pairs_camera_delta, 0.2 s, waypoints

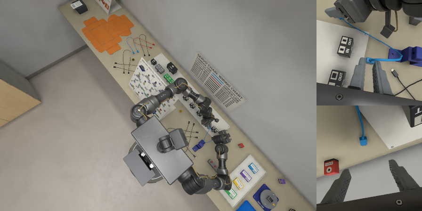R 623 263 1457, 67 -2 74, -34 -90 28, 72. L 441 186 1413, 32 70 64, -78 58 -25, 15. Base. Camera 2284, 6 -32 -94

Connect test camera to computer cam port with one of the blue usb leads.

R: position x=-12 y=+5 z=+8 rotation rx=-1.8 ry=-2.6 rz=+6.3 | L: position x=+0 y=+0 z=+0 grip=-15 | base forward=+0 left=+0 turn_left=+0.0
